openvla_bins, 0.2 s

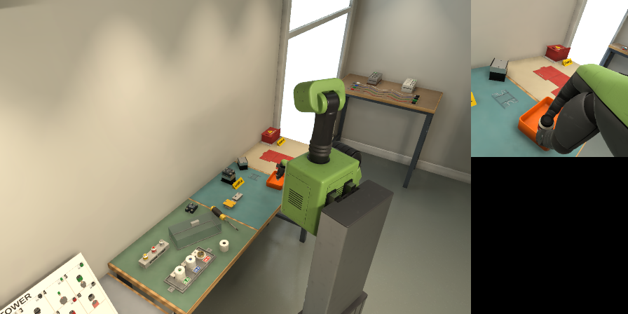R 227 94 1872, -32 64 69, 14 -69 71, 7, tips 16 31 124, 15 62 125, 7 45 63, -10 43 56. Base. Camera 1219, 2 -85 -53

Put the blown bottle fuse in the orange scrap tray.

137 115 161 124 141 146 0 128 128 128 128 128 128 128 128 128 128 128 128 128 128 128
